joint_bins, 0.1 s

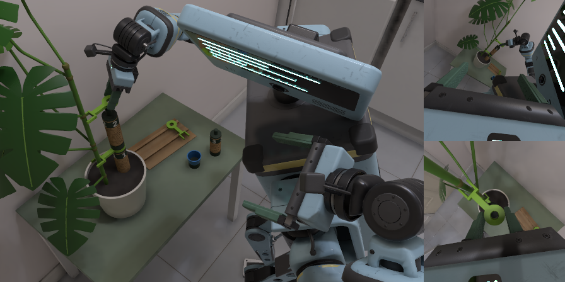R joints 108 34 -62 104 -107 96 41, 557 -132 469, 40 17 -90, 39 -92 0, 43. L joints 91 100 29 135 -35 83 63, 157 256 724, 71 -52 -47, -34 -84 41, 110. Torso joints 432. Base. Camera 224 615 1226, 4 -64 -77, -100 -8 2

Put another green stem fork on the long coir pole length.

128 127 127 126 127 127 128 88 128 128 128 128 128 128 128 255 128 128 128 128
